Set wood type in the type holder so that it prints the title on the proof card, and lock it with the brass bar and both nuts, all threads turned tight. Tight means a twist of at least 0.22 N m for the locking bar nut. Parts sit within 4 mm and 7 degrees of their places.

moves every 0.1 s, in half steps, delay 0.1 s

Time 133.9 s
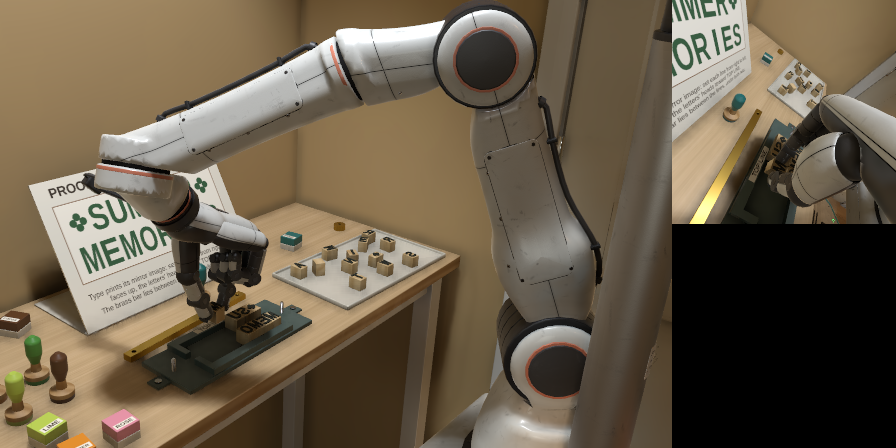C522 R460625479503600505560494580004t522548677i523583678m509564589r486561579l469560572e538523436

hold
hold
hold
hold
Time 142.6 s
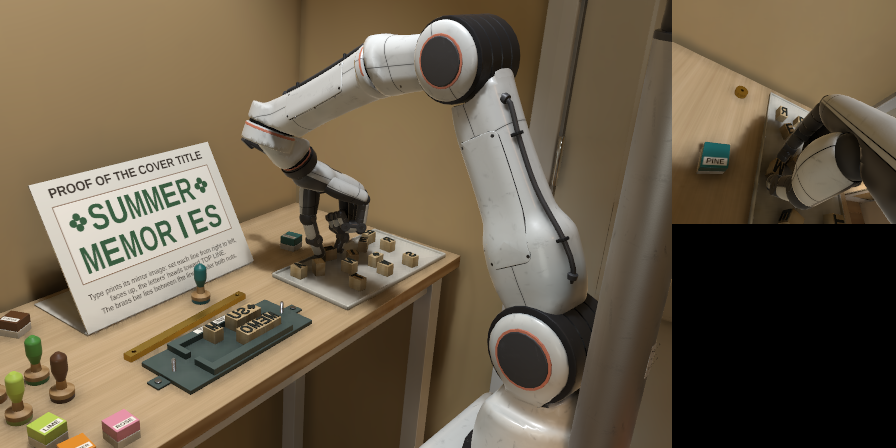C522 R503633558504600502582496557010t521543677i522587679m509562605r486557594l470555585e540529464

Rt501511497r500500496l501500496
Rt501512497i501490497m500500495r500500496l501501496
Rm500500495r500500496l501501496
Rr500500496
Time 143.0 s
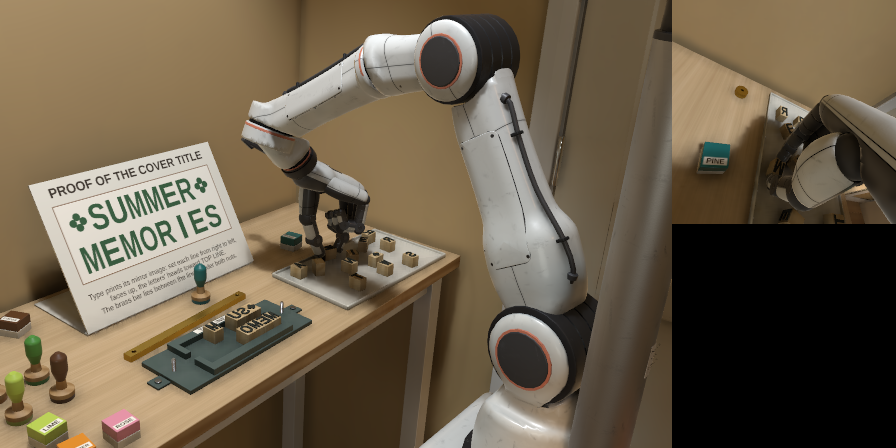C522 R502633558504600502582496557009t522544677i522586678m509561600r486557589l470556580e540529464

Rm500500496r500501496l500501497
Rm500500496r500501496l500501497
R501496498
R501486498m500500496r499501496l500501497
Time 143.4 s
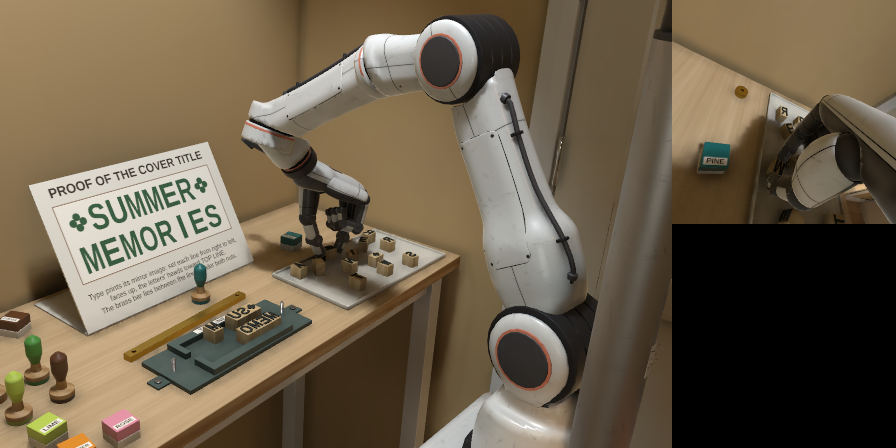C522 R502633558504600502582496557009t521544677i522586678m510562595r487558584l470557576e540529464

R501472498
R500458496m500501497r499502498l500501498
R499454490500504500500
R488468472500512500500m499502498r500502499l500501499
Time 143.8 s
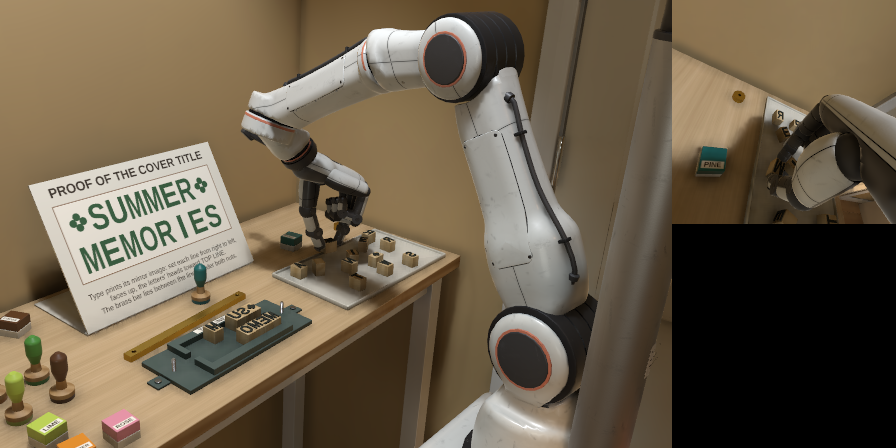C522 R502626557504600502582496557009t521544677i522586678m510562590r486559580l469559573e542527462

R475488451500520500500
R459498426498532499500
R451500408498540499500
R446500398498544499500
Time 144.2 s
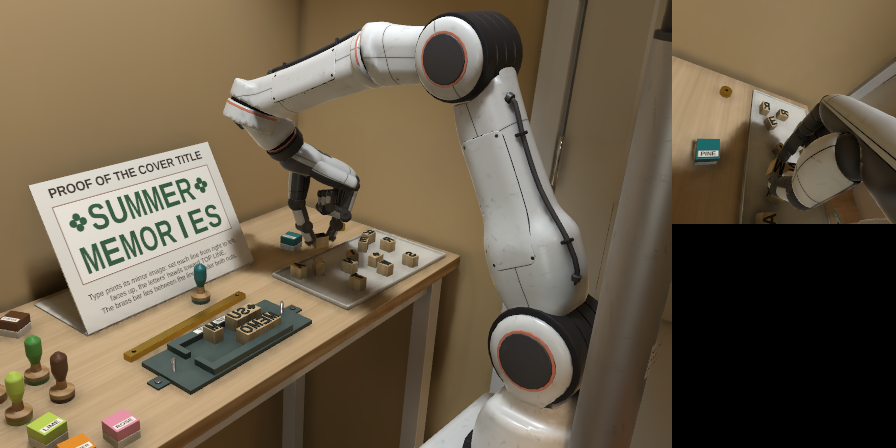C522 R497623548504600502590496543010t521544677i522587678m509564589r486560580l469560572e539528460

R447500396497544501500
R446502393496544500500
R446500393496546500500
R445500395495546501500
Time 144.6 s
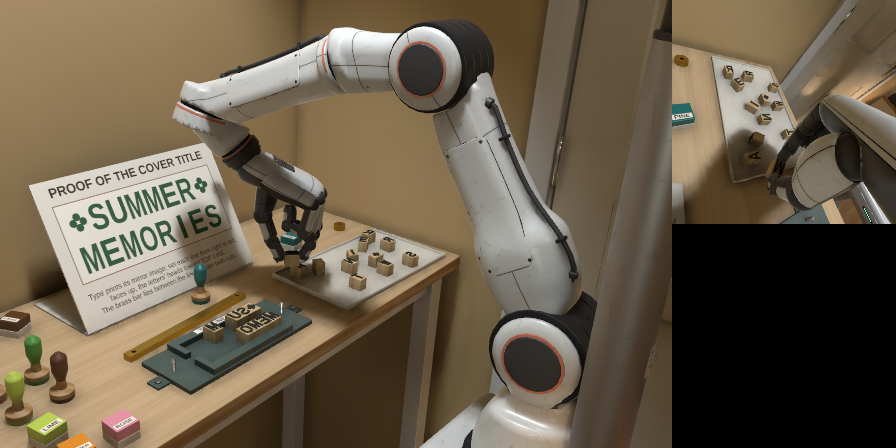C522 R483623523505600502600495507010t521544677i522587678m509564589r486560580l469560572e529532458

R447502396495544501500
R447500396497544501500
R447500396497546501500
R447500396495546501500
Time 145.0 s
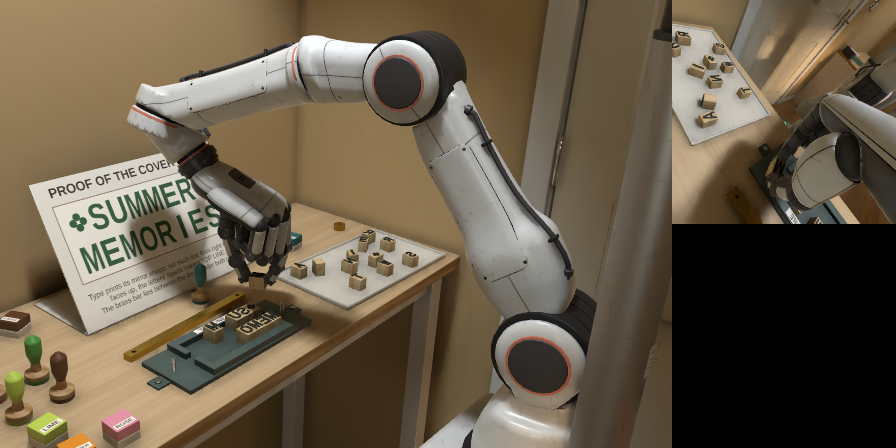C522 R471623500505600501596496473010t521544677i522587678m509564589r486560580l469560572e522535456

R449500400495542501500
R455500410496538502500
R464504426496532502500
R479506456496520502500
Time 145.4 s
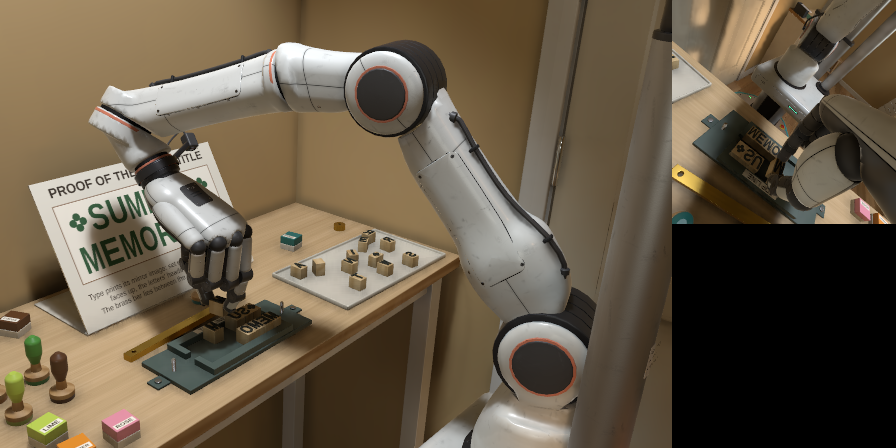C522 R460624479505600499584496445010t521544677i522587678m509564589r486560580l469560572e518537454

R490506478496510502500
R499502493
hold
hold
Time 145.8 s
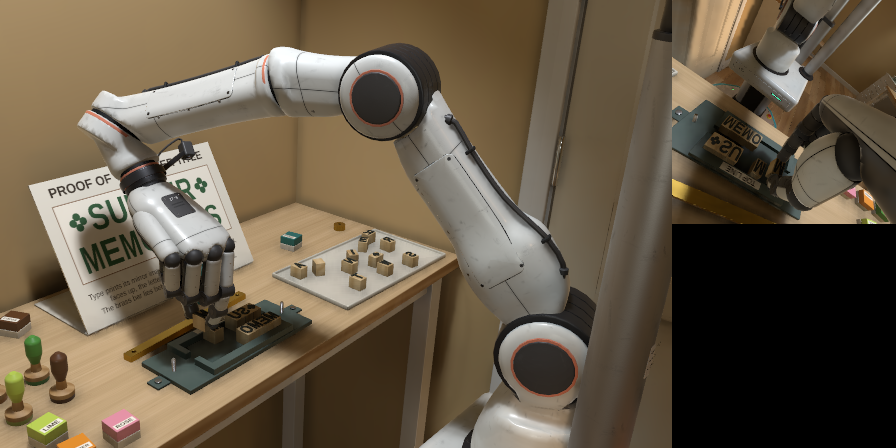C522 R457625475504600498580495440010t521544677i522587678m509564589r486560580l469560572e518537454

hold
R500498500499500502500
R501500498
R504502498503500502500
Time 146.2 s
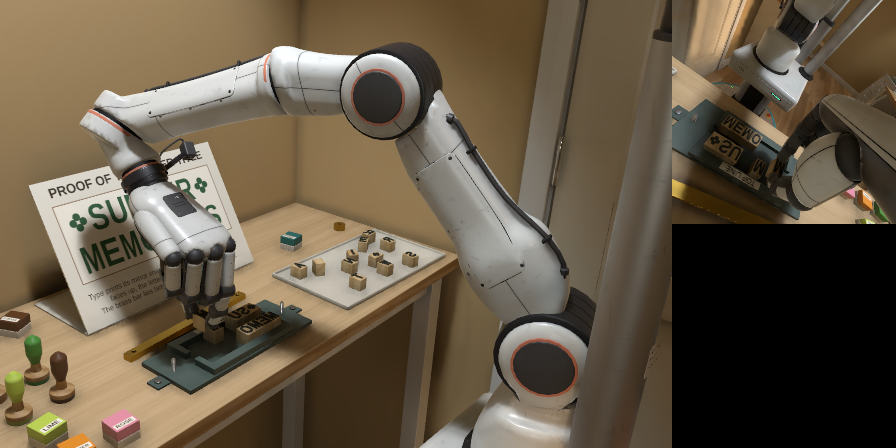C522 R457625475503600497580496440010t521544677i522587678m509564589r486560580l469560572e518537454

R505506496506498501500
R505512496
R503520499502498501500
R503520499
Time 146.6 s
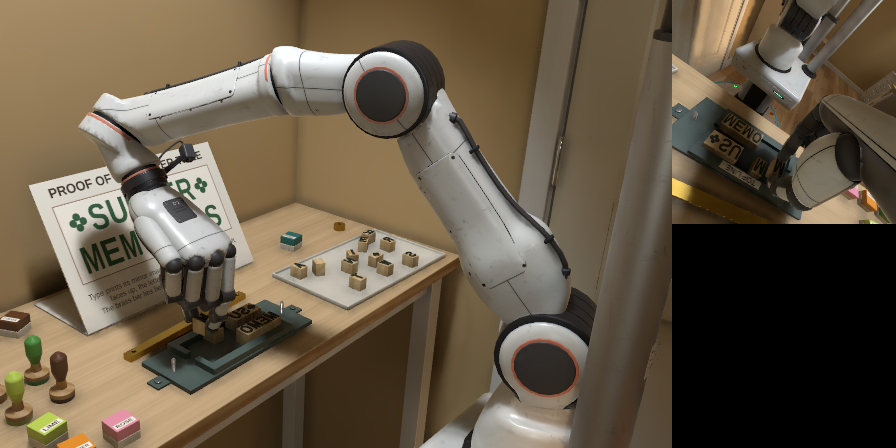C522 R457627474503600500580498440010t521544677i522587678m509564589r486560580l469560572e518537453

R503516499
R503510502
R505504503
R510500510
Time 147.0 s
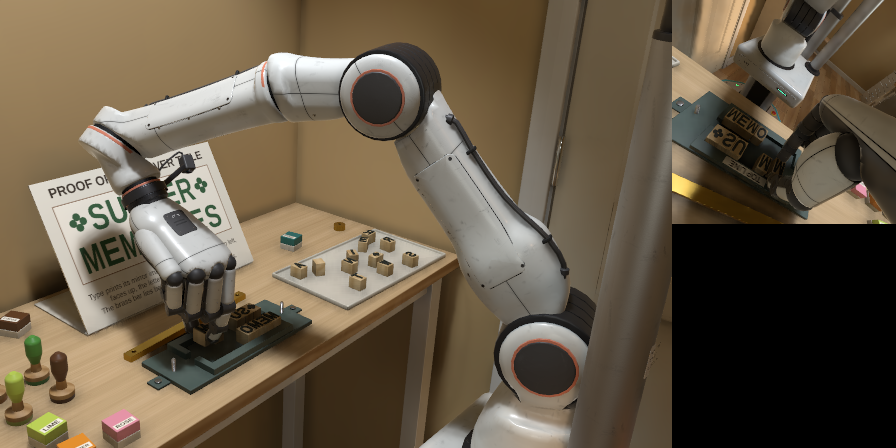C522 R457631474503600500581498441010t521544677i522587678m509564589r486560580l469560572e517537453

R513498517502500501500
R515500522
R517500523
R515500518
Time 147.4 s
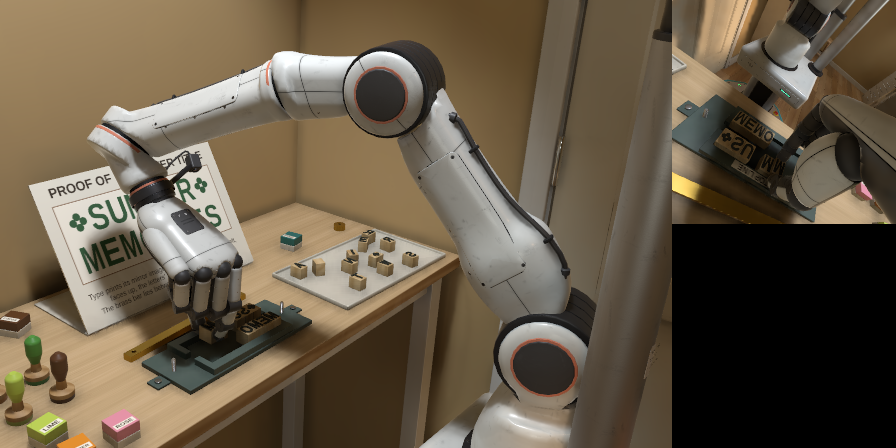C522 R459631477502600501581499441010t521544677i522587678m509564589r486560580l469560572e519537454

R514500512
R508500507
Rt500508498i501492498
R502500501t500503499i500497499
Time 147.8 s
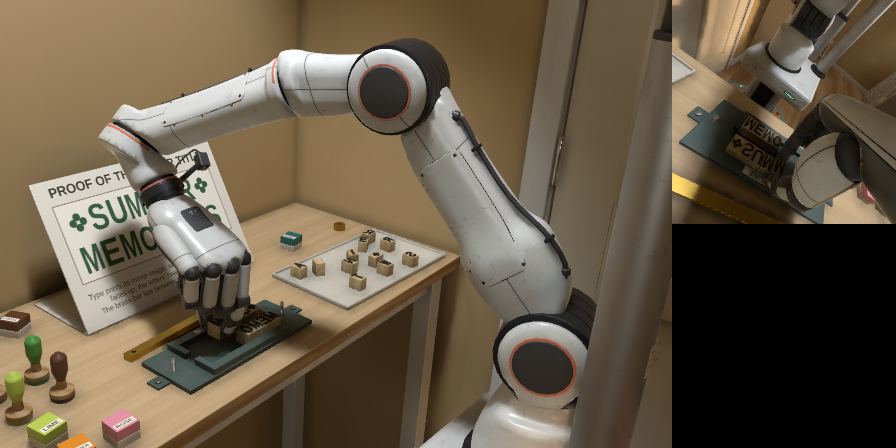C522 R461632480502600501581499441010t521545676i522587678m509564589r486560580l469560572e520536455

Rt500499500i500501500
Rt500498500
Rt501497500i500501500
Rt501497500i500502499
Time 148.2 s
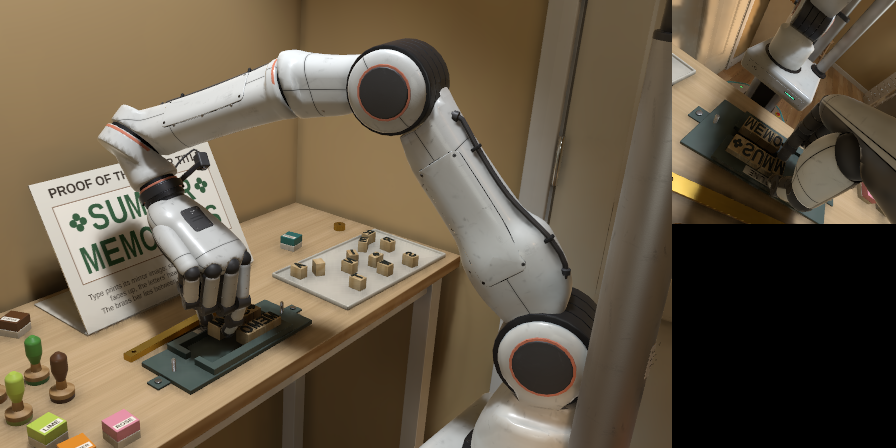C522 R461632480502600501581499441011t521544676i522589679m509564589r486560580l469560572e520536455

Rt500495500i499504499
Rt500495501
Rt500495501
Rt501500500m500498507r500500504l501498505
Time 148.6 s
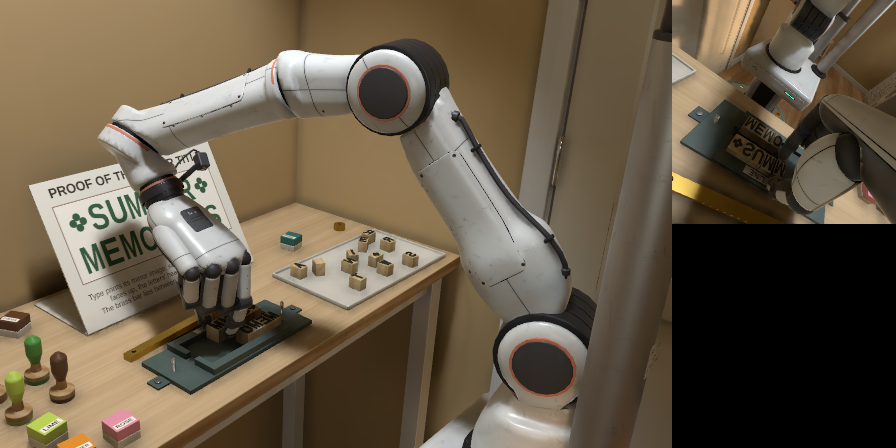C522 R461632481502600501581499441019t521539677i521593678m509564589r486560580l469560572e520536455

Rt500502500m500499506r500498505l500498504
Rt500502500m500499511r500500508l501497508
Ri500499500m500501507r500499506l500499505
Rm500500505r500500505l500501504
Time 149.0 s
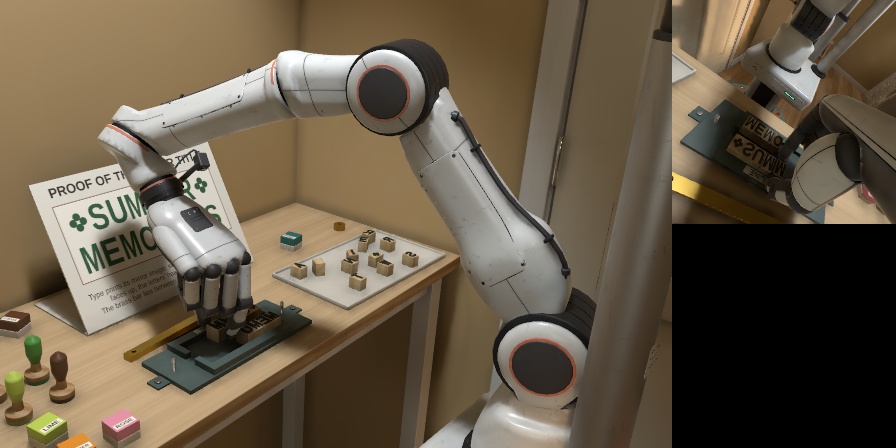C522 R461632481503600501581499441017t521539677i521594678m509562597r486559587l469556579e520536455

Rm500500503l500500502
R504500500m500500503r500500503l501500502
Rm500500503r500499502
R504498500m500500503l501499501
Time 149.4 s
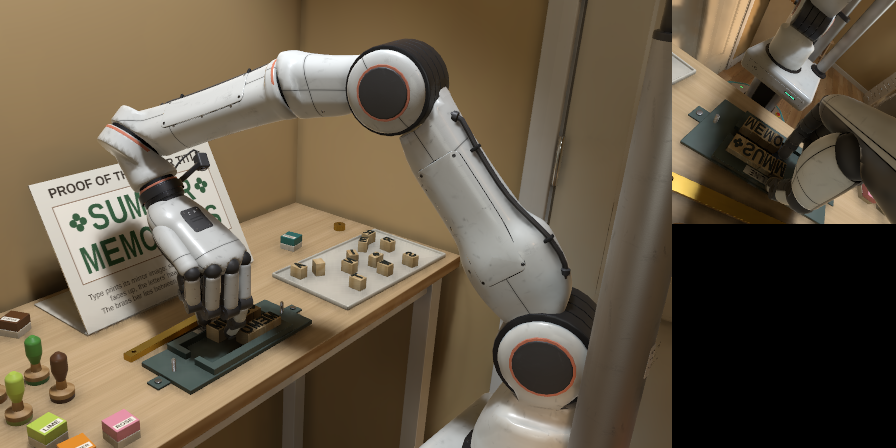C522 R462632481502600501581499441018t521539677i521594678m509562602r486559591l469557582e520536455

Rr500499501l500499501
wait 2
R503486499t501502499
R503474499t501498499i500503500r500500501l501500501
R502464501t501492500i500507500m499500501
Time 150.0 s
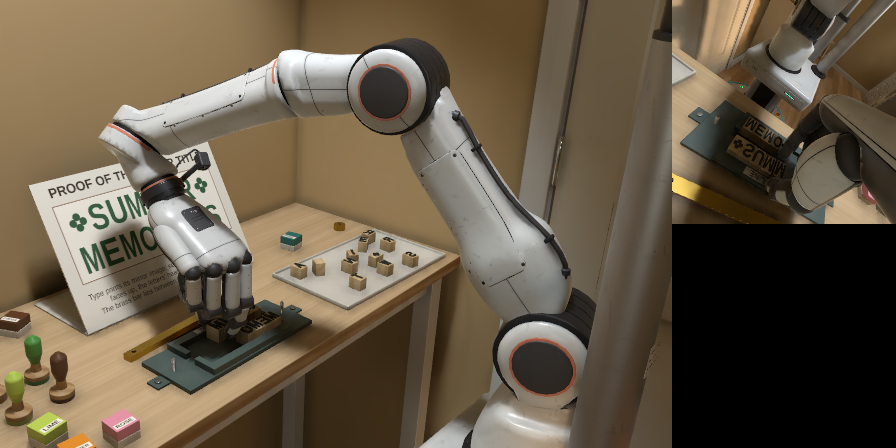C522 R462631481502600501581499441017t521540677i521594678m509561604r486558592l469556583e520536455

R504464505t500492500i500507500
R514476520501500498500m500500501
R525490537
R539498561502500497500
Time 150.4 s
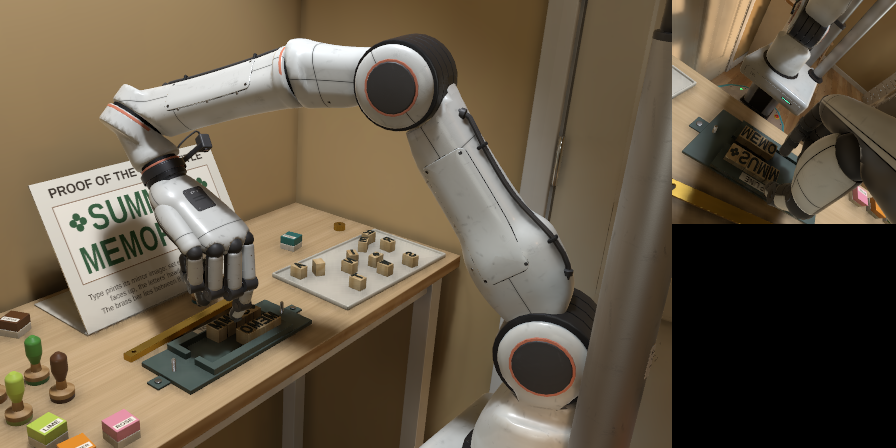C522 R463624483503600501581499441028t521532676i522601678m509562605r486558593l470556584e522534455

R551500584505500496500
R558500595505500496500
R562500597506500494500
R562500597506500494500
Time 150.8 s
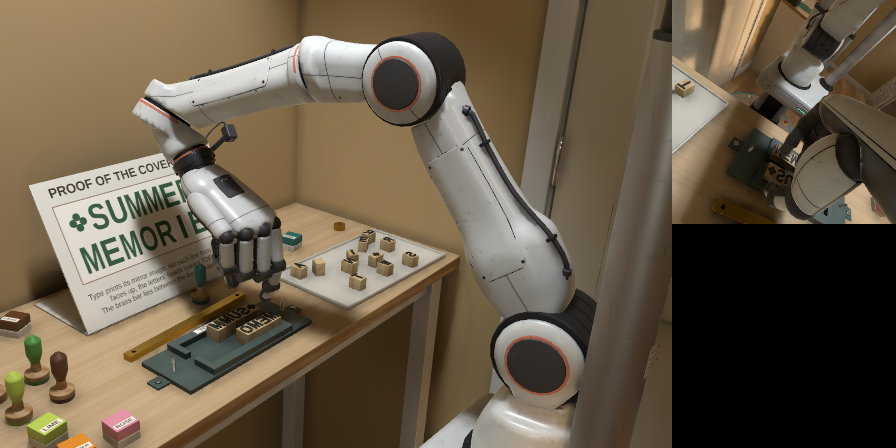C522 R475624502505600503581498441028t521532676i522601678m509562605r486558593l470556584e526535462

R559500598507500495500
R559500598507500495500
R559500598508498493500
R563500600508498493500
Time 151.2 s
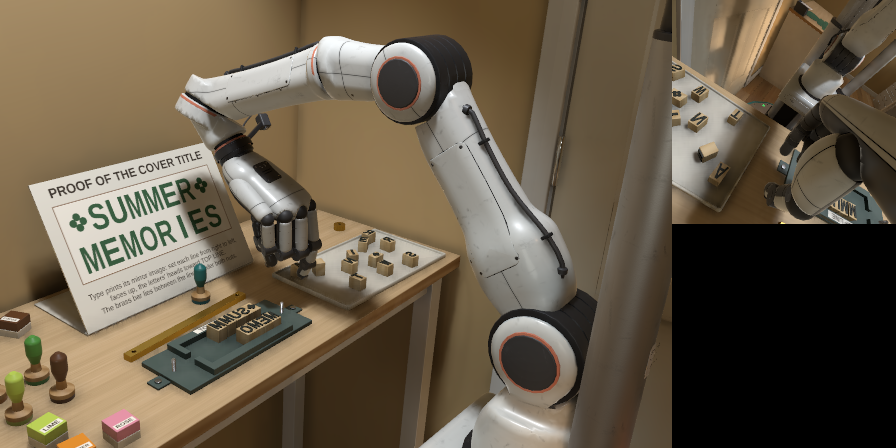C522 R486624521508600506580497441028t521532676i522601678m509562605r486558593l470556584e528536468

R560500596507500495500
R561498599507500495500
R560498601507498495500
R561500599507498495500
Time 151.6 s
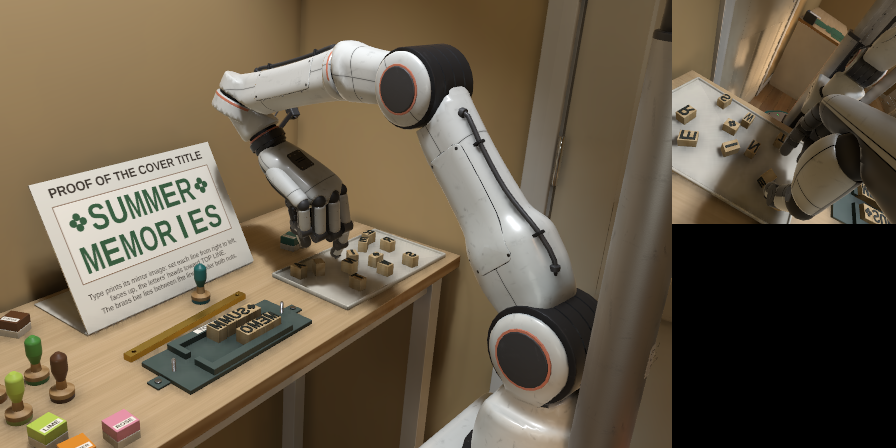C522 R500624543511599510581497441028t521532676i522601678m509562605r486558593l470556584e530540477

R560500596507500495500
R559500598508500493500
R557500597507498495500
R548506581506498497500
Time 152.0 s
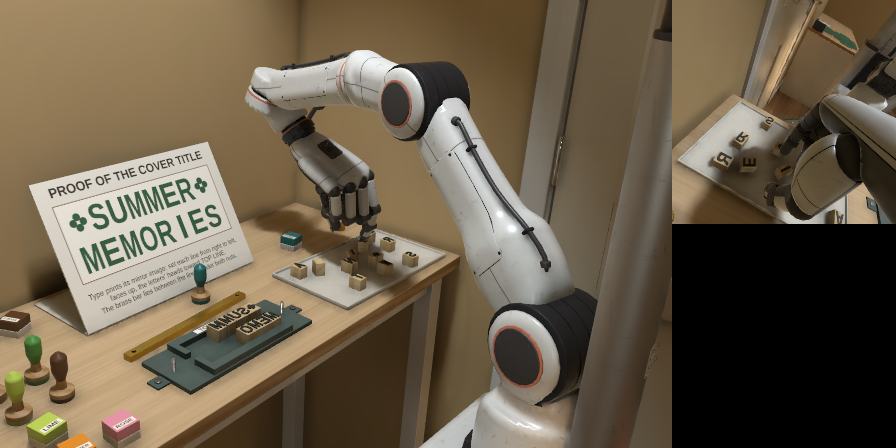C522 R515625567516598513581495441028t521532676i522601678m509562605r486558593l470556584e532550490

R539510564506500497500
R523514541506500497500
R508512518
R502506504
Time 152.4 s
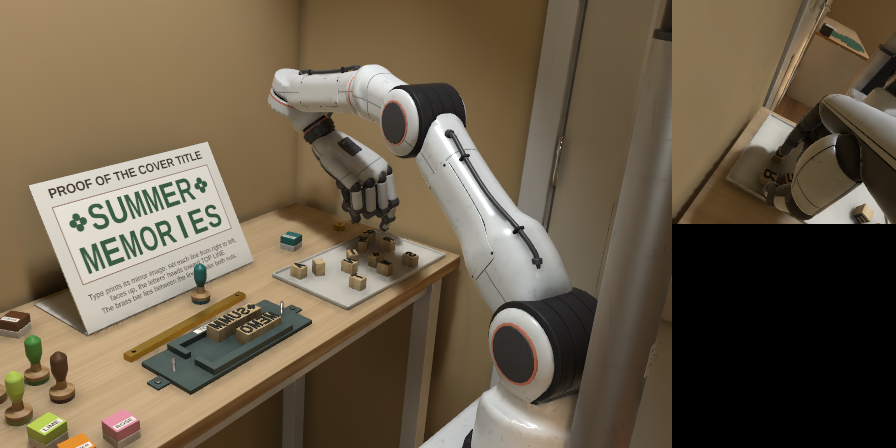C522 R522627580517597516580495441028t521532676i522601678m509562605r486558593l470556584e532556496

hold
R499498497
hold
hold
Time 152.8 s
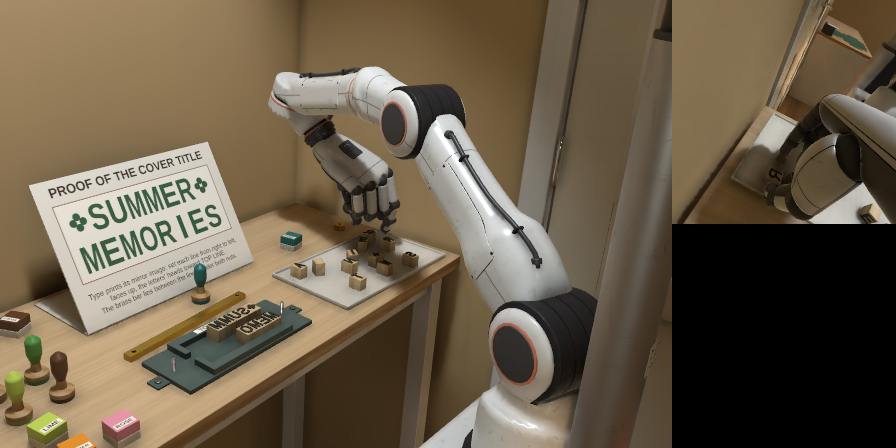C522 R522628580518597517581495441028t521532676i522601678m509562605r486558593l470556584e533556496

hold
hold
R498498499
hold
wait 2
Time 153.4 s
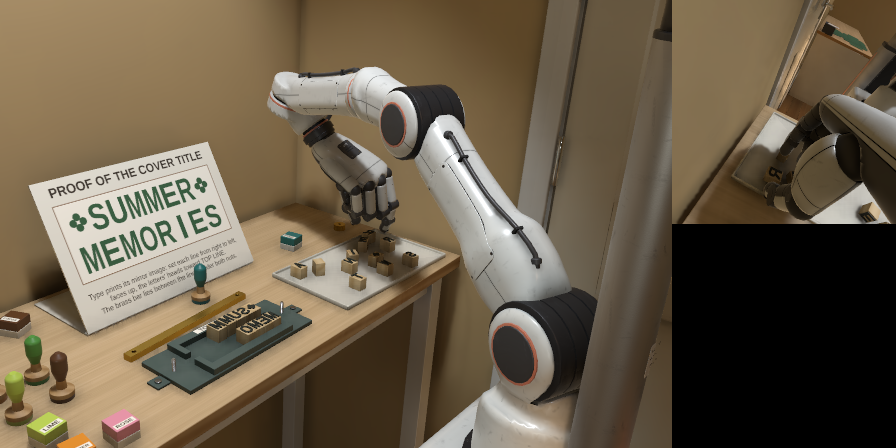C522 R522628580518597517581496441028t521532676i522601678m509562605r486558593l470556584e532556496

Rt500505500i500495500
R498500499500502500500t500511500i500490500
Rt500501500i500499500
R498502499500502500500t500504499i500496499m500500498r500500499l500500499
R500502500t500501500i500497500m500500501r500500501l500500501
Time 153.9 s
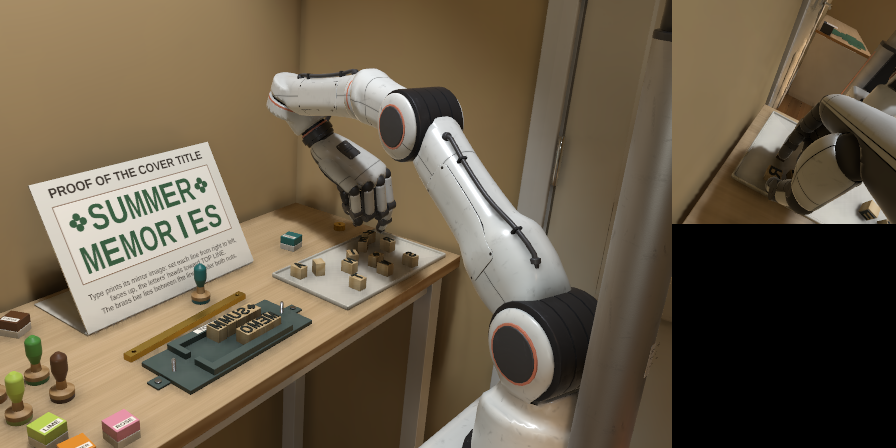C522 R522628580518597517580495440020t521538676i522596678m509562605r486558593l470556584e532557496

R501504498i500496500
Ri500497501l500500501
R501502498t500503500i500497500
R501504498t499500500i500499500
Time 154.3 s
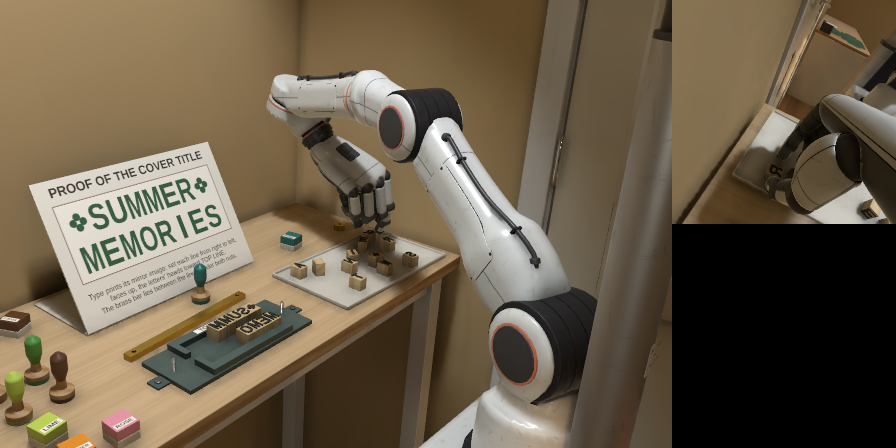C522 R521629580518597516580495440015t522540676i522592678m509561606r486558594l470556585e532557497

R501506498t500505499i500495498m500500498r500500498l501500498
R501510498t500499500i499500500m499500500r500499500l501500500
R501516498t500502500i500497500m500500499r500500499l501500499
R501516498t500504499i500494499m500500496r499500496l500501497
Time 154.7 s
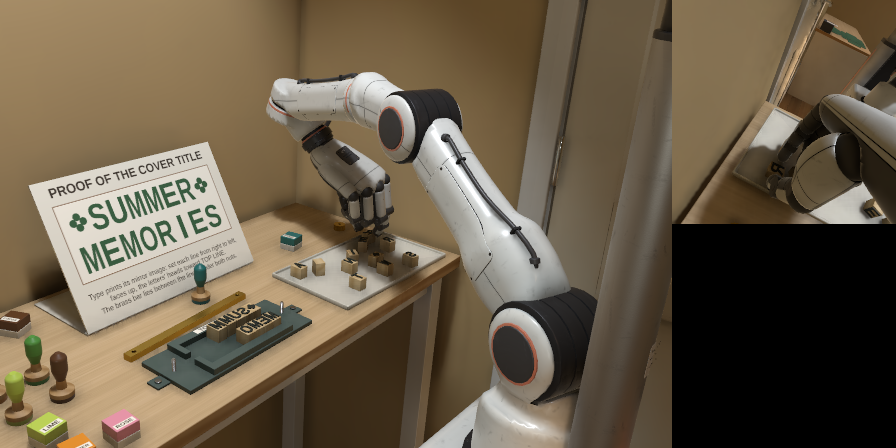C522 R521632580518597516580495440012t522543676i522589678m509561605r486557594l470556584e532558497

R501510498t500508498i501490497r500500496l501500496
Rt500498500i500501500m500500502r500500501l500500501
Rt500497502i499506502m500500503
Rt500498501i499503501
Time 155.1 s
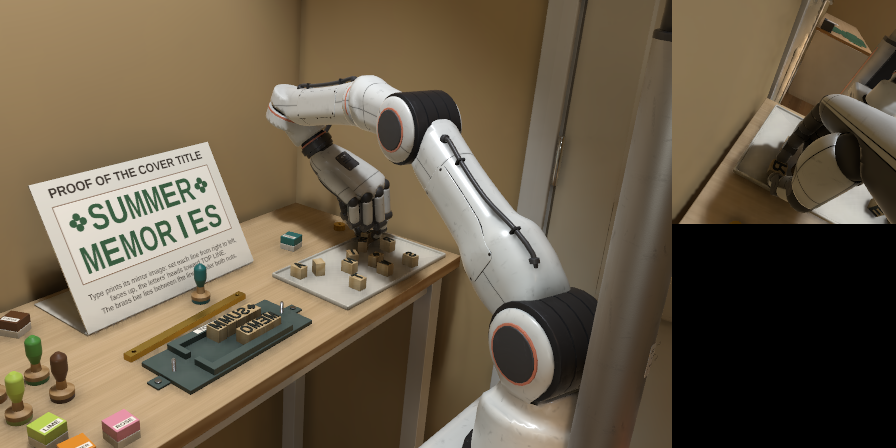C522 R521634580518597516580495440009t521544676i522587677m509561604r486557593l470556583e532558497

Rt500504499i500496499m500500498r500500498l500500499
Rt501509498i502489497m500500495r500500496l501500496
Rr500500496l501501496
Rm500500495r500500496l501501496
